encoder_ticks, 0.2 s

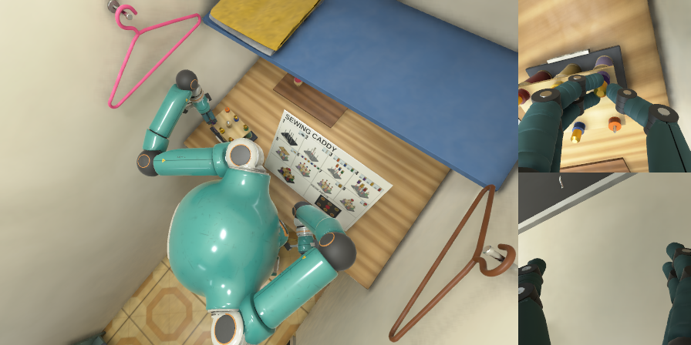R joints 137 -10 -123 102 131 -115 39, 266 -113 109, 17 -99 -1, 35 7 -93, 126, tips 0 -75 146, 12 74 147, -12 74 147. L joints -65 -1 86 126 -85 103 57, -175 477 119, 5 -3 -100, -51 86 -5, 3, tips 0 10 145, 12 -9 146, -12 -12 147. Torso joints 410. Base. Camera 210 -32 1073, -15 28 -95, 99 11 -13
3607,1934,643,3209,3539,745,2494,126,0,-75,146,12,74,147,-12,74,147,1312,2035,3030,3485,1080,3220,2695,3,0,10,145,12,-9,146,-12,-12,147,410,0,0,2048

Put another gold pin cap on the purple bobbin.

3607,1934,643,3209,3539,745,2494,126,0,-75,146,12,74,147,-12,74,147,1315,2034,3025,3486,1073,3218,2694,0,0,1,142,12,-3,144,-12,-4,144,410,0,0,2048
